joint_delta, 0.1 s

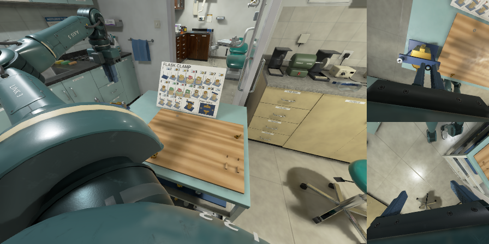R joints -20 138 36 111 -46 80 -139, 383 -244 326, 0 0 -100, 0 100 0, 110. L joints 62 111 -49 74 -84 106 3, 200 698 288, 0 0 -100, 58 -81 0, 15. Torso joints 438. Base. Head 50 40. Camera 83 65 515, 49 59 -65, 77 -64 0

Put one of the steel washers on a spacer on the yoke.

R500500500501499499500500 L462560515456531508418496 B500500500
